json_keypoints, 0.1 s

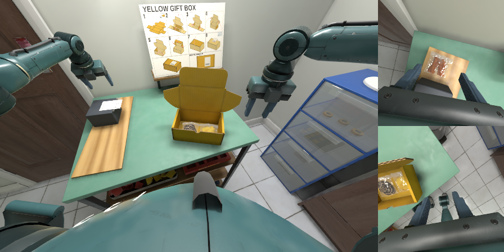R 463 -192 923, 0 0 -100, -3 -100 0, 50. L 641 502 896, 33 16 -93, 42 -91 0, 84. Base. Head 6 47. Camera 109 8 1215, 68 7 -73, 10 -100 0
{"right": {"points": [462.7, -192.8, 1043.5, 463.7, -157.4, 923.6, 461.5, -227.1, 923.3]}, "left": {"points": [600.9, 483.1, 1007.7, 662.9, 455.0, 896.1, 619.3, 549.2, 896.3]}, "base": [0.0, 0.0, 0.000], "head": [0.100, 0.822]}

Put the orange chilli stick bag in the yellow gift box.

{"right": {"points": [462.7, -193.0, 1043.5, 463.7, -157.6, 923.6, 461.5, -227.3, 923.3]}, "left": {"points": [601.3, 483.0, 1003.6, 662.9, 454.8, 891.9, 620.2, 549.3, 892.6]}, "base": [0.1, 0.0, 0.000]}
